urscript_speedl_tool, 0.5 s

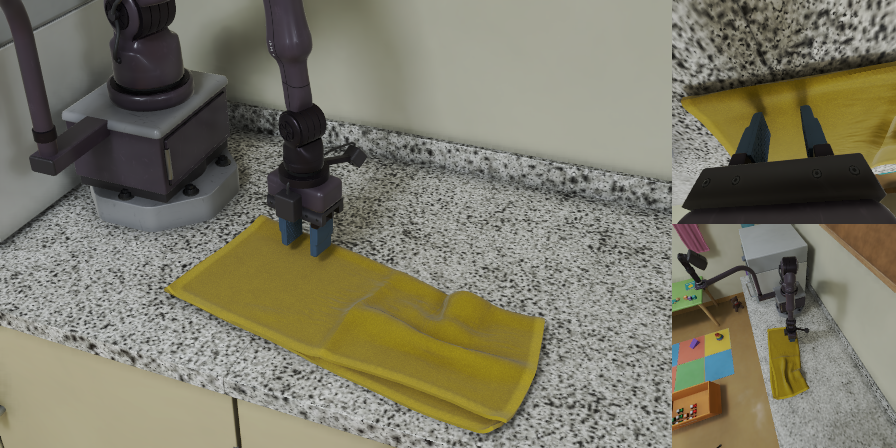R -49 711 1025, 0 100 0, 82 0 -57, 40. Camera 750, -1 56 83, 100 1 0

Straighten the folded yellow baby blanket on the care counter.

speedl(in_tool([0.000, -0.009, 0.040, 0.00, 0.00, -0.01]), a=5)
rq_move(147)
